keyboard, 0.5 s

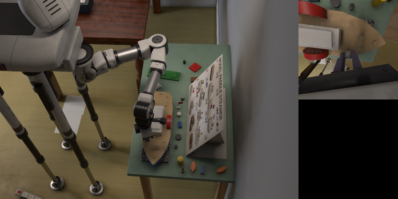R -113 1429 811, 0 100 0, 25 0 -97, 21. Base. Camera 1528, -6 81 58, 100 7 0

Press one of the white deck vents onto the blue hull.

> d2 f14 w1 x9
